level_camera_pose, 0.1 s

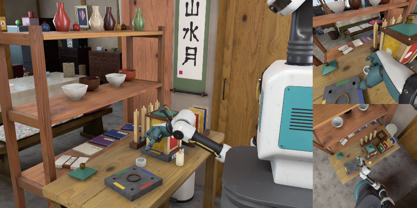R -41 507 1138, -66 74 -15, -22 0 98, 58, tips 15 -3 125, 15 96 126, 6 44 75, -10 40 66, -22 40 59. Base. Camera 640, 0 27 96, 100 -1 0
R490627535434574485478500598058t500500500i500500500m500500500r500500500l500500500 B500500500

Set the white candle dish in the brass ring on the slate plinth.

R489638543435576496494499600058m501500500
